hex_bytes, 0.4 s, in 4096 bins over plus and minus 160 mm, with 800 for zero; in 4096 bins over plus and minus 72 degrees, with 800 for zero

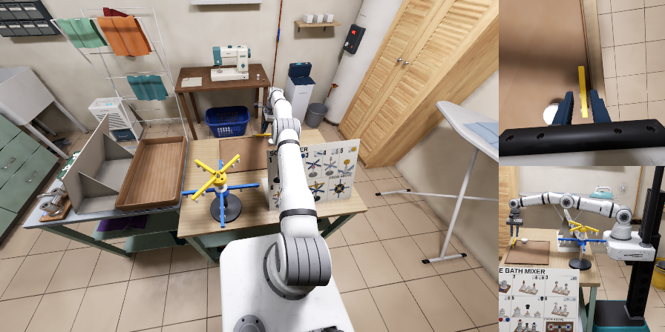R 91 668 842, -21 98 -2, -10 0 100, 26. Base. Head -9 51. Camera 756, 0 78 63, 100 0 0

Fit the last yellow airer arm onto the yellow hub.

81280B83D800800800C3F800800800800800
